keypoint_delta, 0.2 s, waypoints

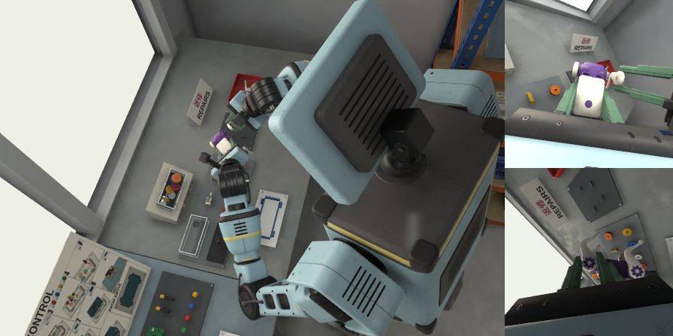R -183 1203 740, -55 83 8, 68 50 -55, 26. L -206 1239 680, -16 53 83, 75 -48 45, 41. Base. Camera 1397, -9 89 44, 99 10 0

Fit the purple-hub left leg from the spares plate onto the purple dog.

R495503496517513486482487515 L500499500494505495508496504 B500500500
